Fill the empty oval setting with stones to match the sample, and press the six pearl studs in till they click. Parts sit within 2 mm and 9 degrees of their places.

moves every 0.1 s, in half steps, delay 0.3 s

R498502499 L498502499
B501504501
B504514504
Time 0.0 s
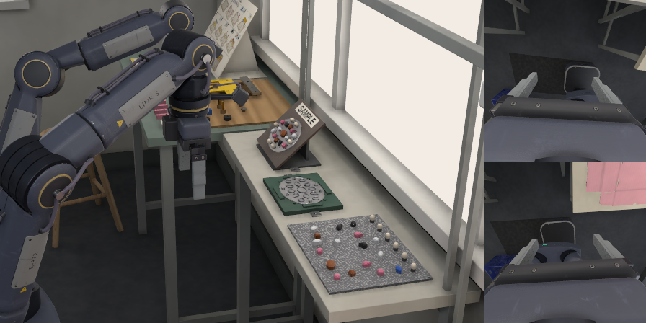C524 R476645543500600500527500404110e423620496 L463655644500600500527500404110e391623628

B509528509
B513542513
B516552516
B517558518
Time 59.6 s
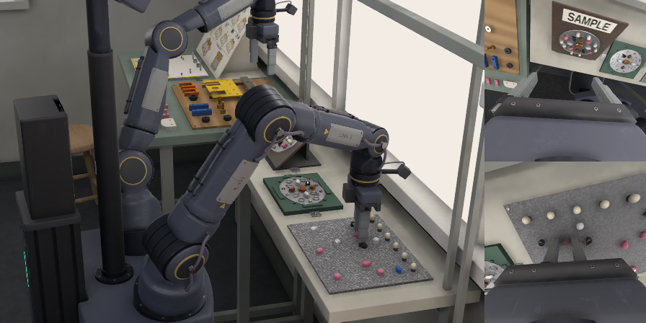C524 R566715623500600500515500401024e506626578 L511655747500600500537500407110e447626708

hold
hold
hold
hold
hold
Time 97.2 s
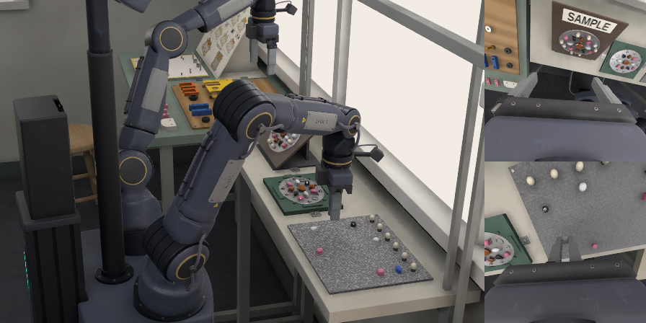C524 R549704630500600499510499400012e499622575 L511655747500600500537500407110e447626708

R483508600502508501500
R485514589501508498500
R487520570501508498500
R491524549501506498500
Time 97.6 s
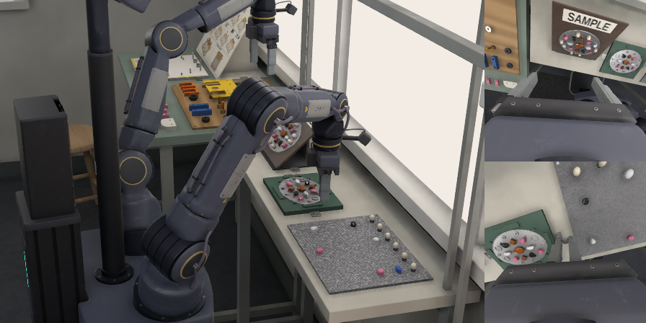C524 R546704650500600500504500400012e503625585 L511655747500600500537500407110e447626708

R495526523502504501500
R497524505
R497516498
hold
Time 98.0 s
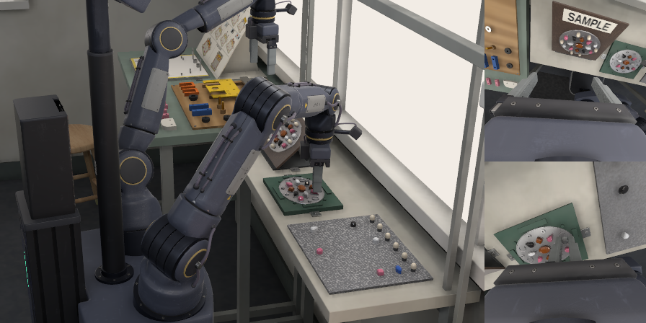C524 R544708665500600499498499400012e506629598 L511655747500600500537500407110e447626708

hold
R499500497
hold
hold
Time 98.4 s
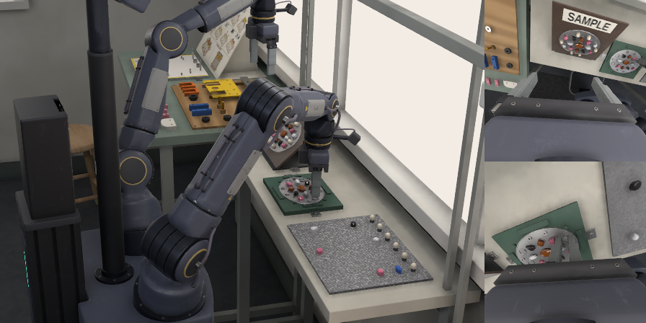C524 R544711666500600500498500400012e507630599 L511655747500600500537500407110e447626708

hold
R499502497
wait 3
R498504496
R497506498
R497510498
R498510499
R499508497
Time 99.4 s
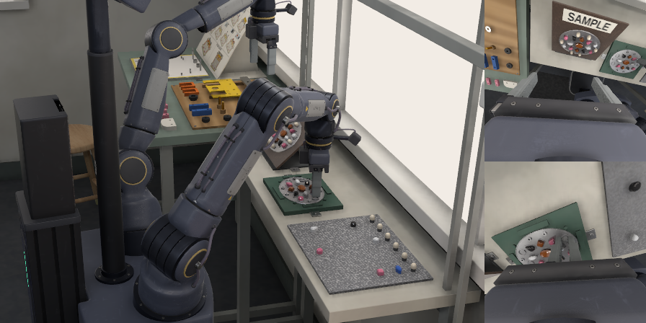C524 R544712666500600500498500400012e507630599 L511655747500600500537500407110e447626708

hold
hold
R499502497500500500510
R499502497500500500505
